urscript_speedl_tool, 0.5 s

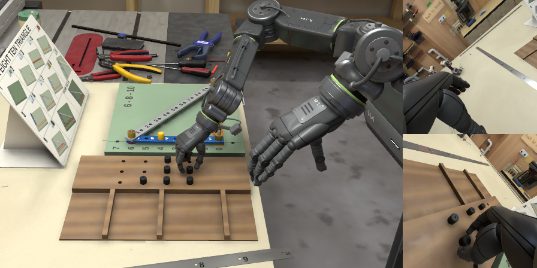R -4 795 1073, 0 100 0, -89 0 -45, 15, tips 13 21 104, 13 59 105, 5 37 62, -8 33 56, -18 33 50. L 137 436 593, 0 100 0, 98 0 18, 81, tips 13 10 103, 18 -89 104, 3 -90 105, -11 -90 102, -24 -88 86. Base. Camera 829, 2 54 84, 100 -3 0

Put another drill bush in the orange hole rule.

speedl(in_tool([0.000, 0.000, 0.000, 0.00, 0.00, 0.00]), a=5) # right
rq_move(244) # right
set_thumb([0.000, 0.011, 0.000]) # right
set_index([0.000, -0.010, 0.000]) # right
set_middle([0.000, 0.000, 0.000]) # right
set_ring([0.000, 0.000, 0.000]) # right
set_little([0.000, 0.000, 0.000]) # right
speedl(in_tool([0.000, 0.000, 0.000, 0.00, 0.00, 0.00]), a=5) # left
rq_move(0) # left
set_thumb([0.000, 0.000, 0.000]) # left
set_index([0.000, 0.000, 0.000]) # left
set_middle([0.000, 0.000, 0.000]) # left
set_ring([0.000, 0.000, 0.000]) # left
set_little([0.000, 0.000, 0.000]) # left
set_base([0.000, 0.000, 0.000])
